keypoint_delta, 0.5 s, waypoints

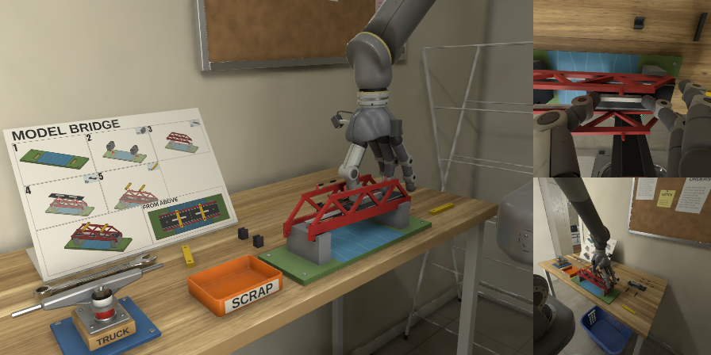R 206 269 846, 1 100 1, 79 -1 61, 65, tips 0 -47 176, 30 95 177, 0 41 178, -30 95 176. Camera 370, -1 27 96, 100 4 0

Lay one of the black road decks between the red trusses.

R500509500512501509489501491t500509499i500500500m500490499r500500500
